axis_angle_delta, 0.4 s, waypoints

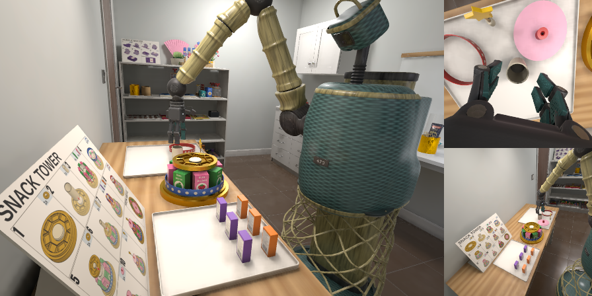R 514 -548 112, 0 1 -100, 74 67 0, 70. Camera 1007 441 400, -58 -76 -29, -80 60 5

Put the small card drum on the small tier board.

position: -0.1 0.0 -0.2; rotation: -0.96 -0.06 0.28 0.2; gripper: 7.0
